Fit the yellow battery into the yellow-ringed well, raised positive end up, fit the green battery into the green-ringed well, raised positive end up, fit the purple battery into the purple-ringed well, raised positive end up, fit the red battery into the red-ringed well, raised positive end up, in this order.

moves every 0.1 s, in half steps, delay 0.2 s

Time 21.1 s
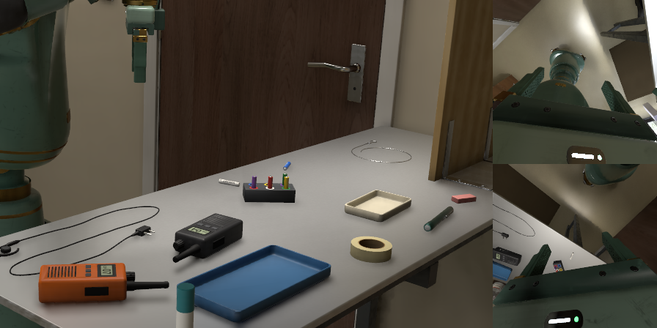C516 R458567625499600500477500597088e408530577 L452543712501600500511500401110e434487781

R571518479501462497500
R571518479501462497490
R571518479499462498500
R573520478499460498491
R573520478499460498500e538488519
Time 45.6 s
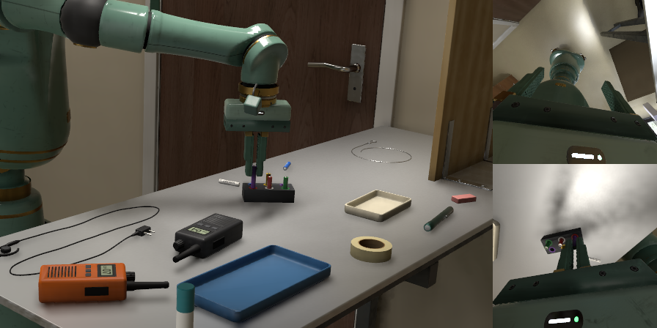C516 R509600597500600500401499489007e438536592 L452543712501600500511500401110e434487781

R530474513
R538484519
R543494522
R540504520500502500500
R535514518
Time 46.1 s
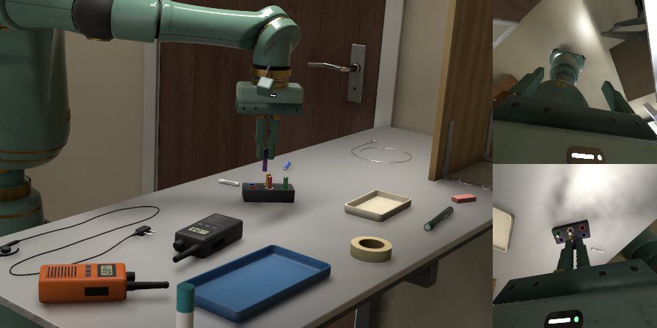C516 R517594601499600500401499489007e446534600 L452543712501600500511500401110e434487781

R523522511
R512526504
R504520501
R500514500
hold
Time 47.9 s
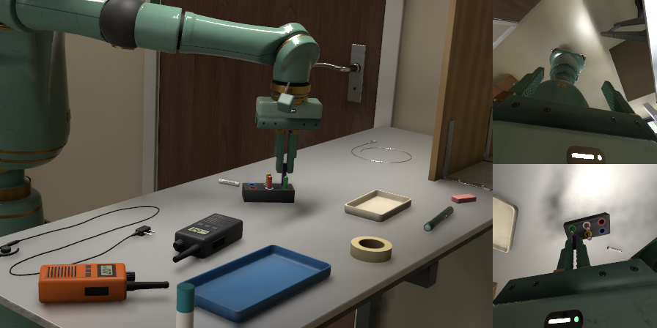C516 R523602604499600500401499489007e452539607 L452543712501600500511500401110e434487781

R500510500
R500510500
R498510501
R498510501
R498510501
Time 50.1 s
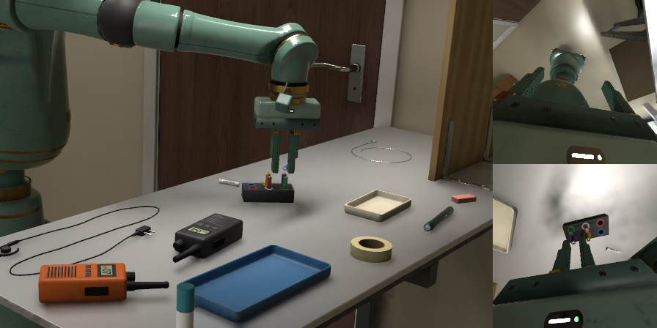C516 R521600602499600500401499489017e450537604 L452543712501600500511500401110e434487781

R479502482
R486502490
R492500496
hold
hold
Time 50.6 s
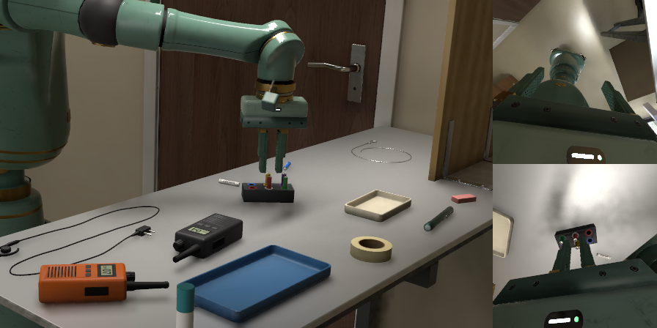C516 R516600598500600499401500489017e445536598 L452543712501600500511500401110e434487781

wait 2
R498508501
R498518501
R497524499
R498524501
R498520501500502500500
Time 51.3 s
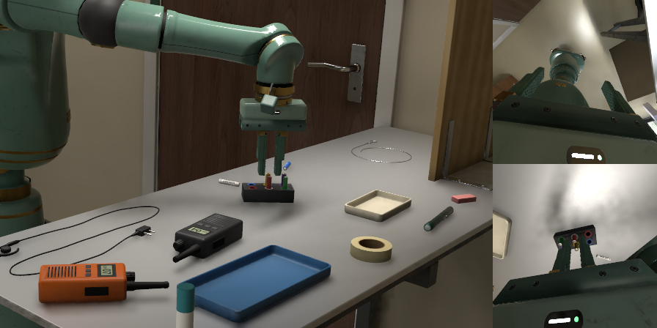C516 R516603598500600499401500488017e445538598 L452543712501600500511500401110e434487781

R500514500
R500504500500500500500
hold
hold
R500500500500500500489
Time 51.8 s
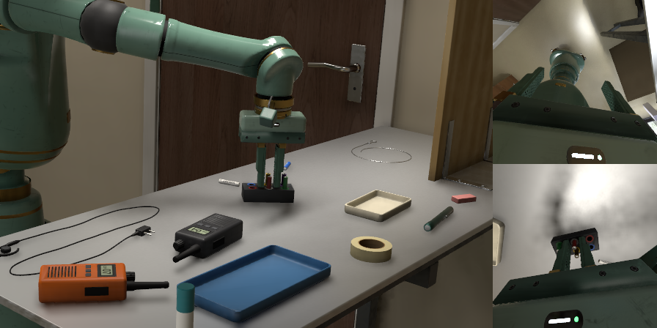C516 R516607598499600499401499489017e445539599 L452543712501600500511500401110e434487781

R500500500
hold
R498498501
hold
R498498501500500500497
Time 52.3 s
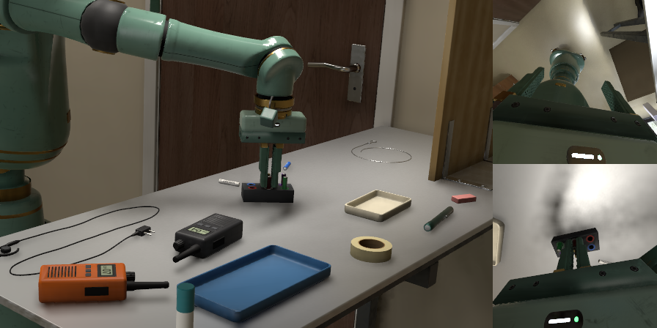C516 R516607598499600500401499489007e445539599 L452543712501600500511500401110e434487781

R500498500500500500504
hold
hold
R498500501
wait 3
R500494500
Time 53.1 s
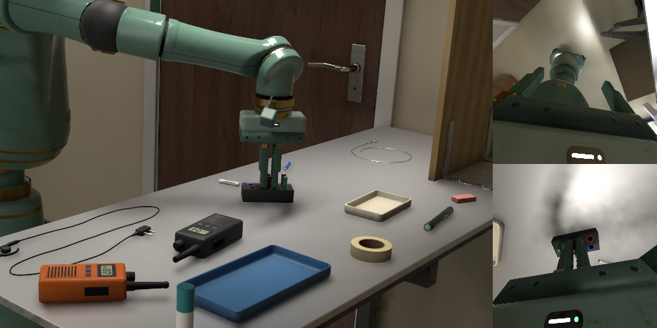C516 R516607598499600500401499489007e445540599 L452543712501600500511500401110e434487781

R500488500
R498482501
R498478501
R498476501
R498476501
R496478499
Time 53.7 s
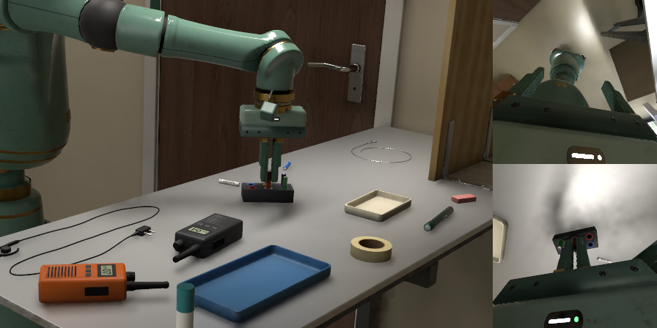C516 R516603598499600499401499489007e445538598 L452543712501600500511500401110e434487781

R493482498
R485486499
R477490499
R472494497
R472498497
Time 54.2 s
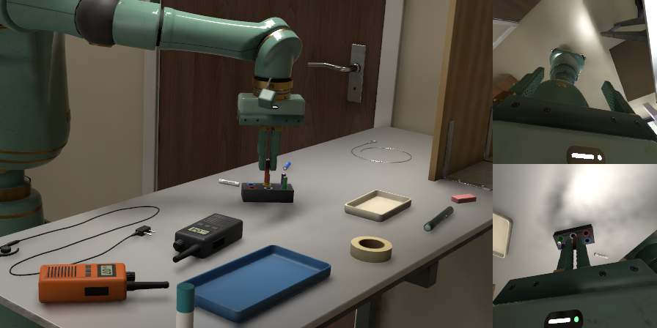C516 R514599598500600499401499489007e442536595 L452543712501600500511500401110e434487781

R478502499e485492486
R487504500
R494506500
R497508499
R500508500
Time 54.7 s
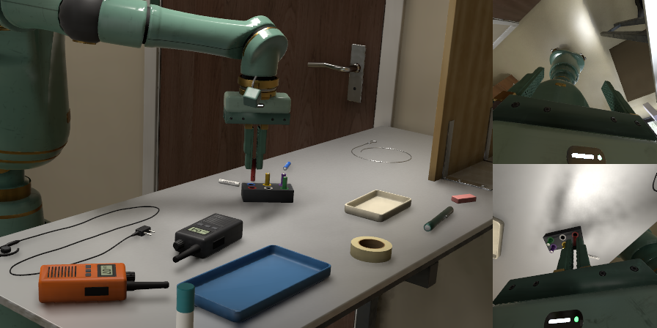C516 R509599597499600500401499489007e438535592 L452543712501600500511500401110e434487781

hold
R498500501
hold
hold
hold
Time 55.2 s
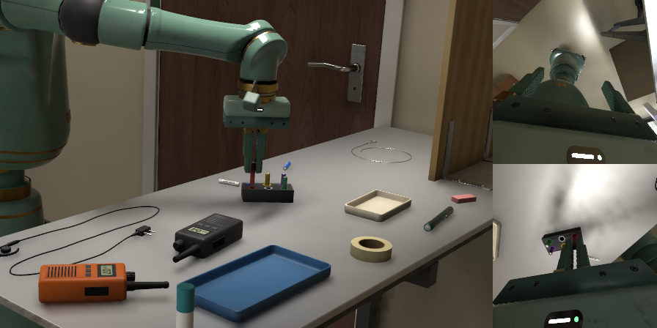C516 R509601597499600500401499489007e438535592 L452543712501600500511500401110e434487781

hold
R500500500
R500502500
R500506500
R498506501
R498508501
R498510501
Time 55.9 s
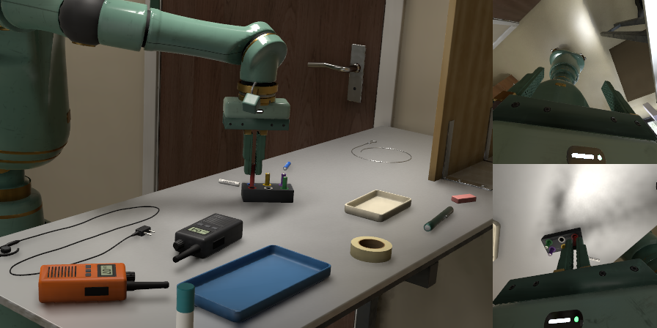C516 R509602597499600500401499489007e438536592 L452543712501600500511500401110e434487781

R500510500
R499510498
R498510501
R498510501
R498510501
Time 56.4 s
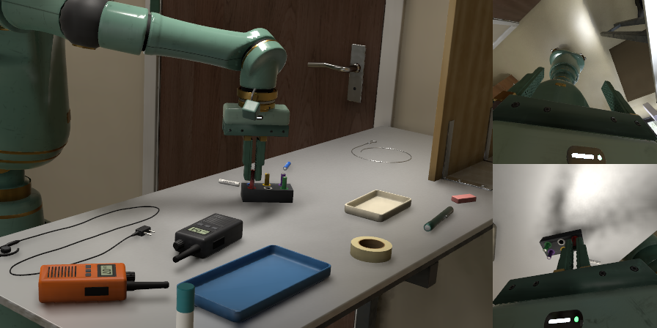C516 R509605597499600500401499489007e438537592 L452543712501600500511500401110e434487781

R500510500
R500508500
hold
hold
hold
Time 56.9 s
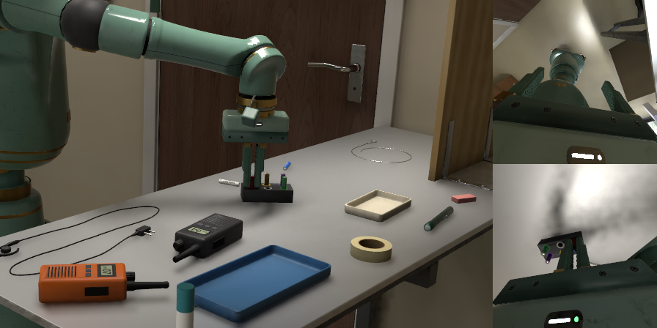C516 R509607597499600500401499489007e439538592 L452543712501600500511500401110e434487781

R498500501500502500510
hold
R498498501500500500500
R500498500
hold
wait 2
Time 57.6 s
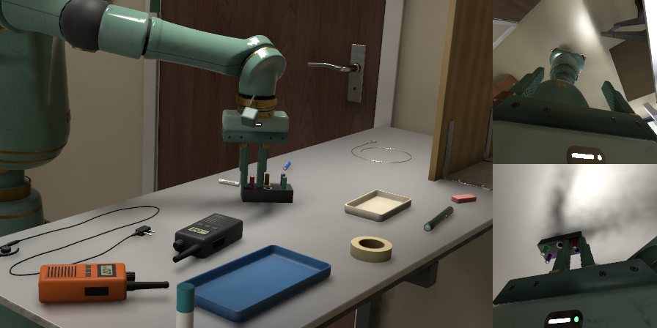C516 R509607597499600500401499490017e439538592 L452543712501600500511500401110e434487781

R498492501
R498482501
R498472501
R498468501
R500458500
R499448498
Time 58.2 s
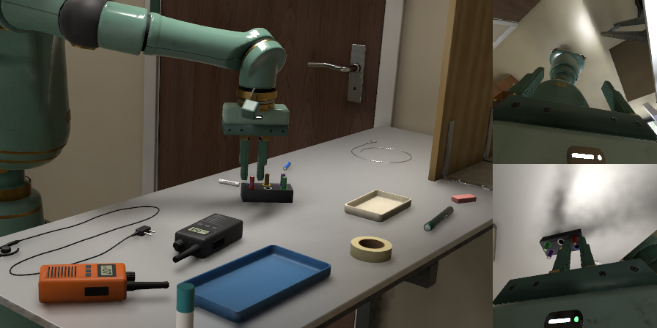C516 R508602597499600500401499490017e438536592 L452543712501600500511500401110e434487781

R497442499
R498442501
R500450500
R500460500
R500474500
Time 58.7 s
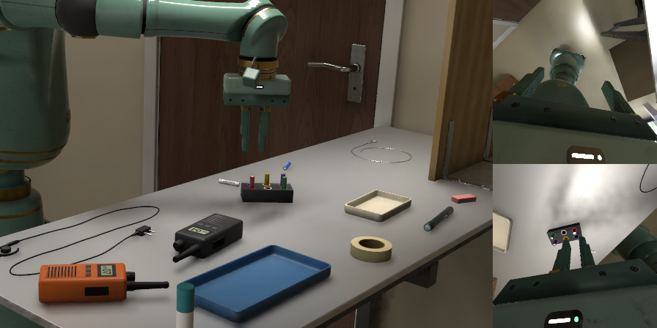C516 R508588597500600500401500490017e437532591 L452543712501600500511500401110e434487781

R499484503
R498492501
hold
hold
hold
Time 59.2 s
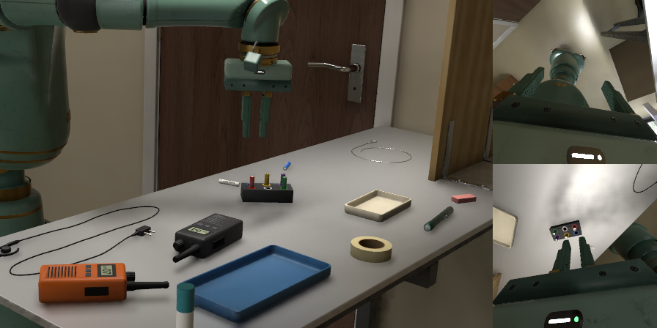C516 R508585597499600500401499490017e437530591 L452543712501600500511500401110e434487781

hold
hold
hold
hold
hold
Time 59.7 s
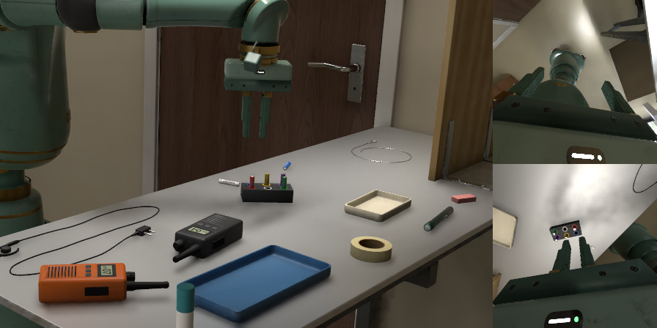C516 R508585597499600500401499490017e437530591 L452543712501600500511500401110e434487781

hold
hold
hold
hold
hold
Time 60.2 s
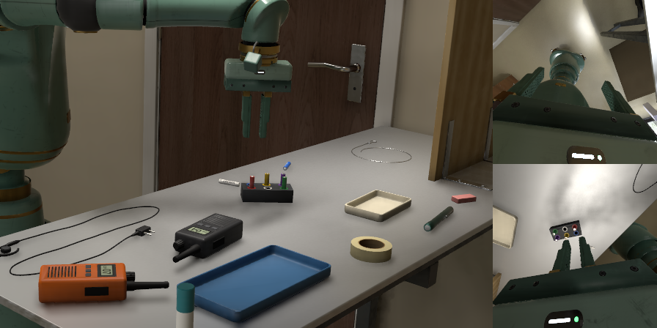C516 R508585597499600500401499490017e437530591 L452543712501600500511500401110e434487781

done
